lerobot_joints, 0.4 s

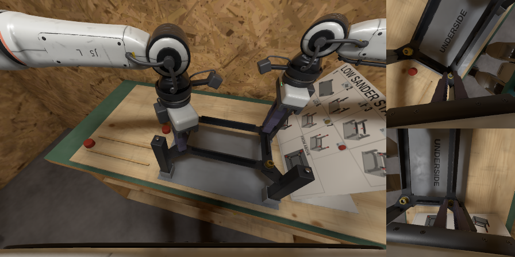R joints 112 50 -110 105 -77 84 -19, 449 -243 156, 0 0 -100, 95 -32 0, 16. L joints 105 21 -97 108 -77 85 21, 380 38 155, 0 0 -100, -90 -43 0, 16. Torso joints 355. Base. Head 0 50. Camera 147 0 504, 64 0 -77, 0 -100 0
{"right_j1.pos": 112.3, "right_j2.pos": 50.2, "right_j3.pos": -109.6, "right_j4.pos": 105.3, "right_j5.pos": -77.0, "right_j6.pos": 84.2, "right_j7.pos": -19.3, "right_grip.pos": 13, "left_j1.pos": 104.8, "left_j2.pos": 20.9, "left_j3.pos": -96.7, "left_j4.pos": 107.7, "left_j5.pos": -77.2, "left_j6.pos": 84.8, "left_j7.pos": 20.8, "left_grip.pos": 13, "t1.pos": 354.8, "forward.pos": 0.0, "left.pos": 0.0, "turn_left.pos": 0.0, "pan.pos": 0.1, "tilt.pos": 50.0}

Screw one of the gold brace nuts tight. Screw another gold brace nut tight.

{"right_j1.pos": 115.4, "right_j2.pos": 49.4, "right_j3.pos": -113.8, "right_j4.pos": 105.2, "right_j5.pos": -75.3, "right_j6.pos": 82.0, "right_j7.pos": 33.3, "right_grip.pos": 8, "left_j1.pos": 101.7, "left_j2.pos": 21.3, "left_j3.pos": -93.6, "left_j4.pos": 107.9, "left_j5.pos": -79.5, "left_j6.pos": 87.5, "left_j7.pos": -32.2, "left_grip.pos": 8, "t1.pos": 354.6, "forward.pos": 0.0, "left.pos": 0.0, "turn_left.pos": 0.0, "pan.pos": 0.1, "tilt.pos": 50.0}
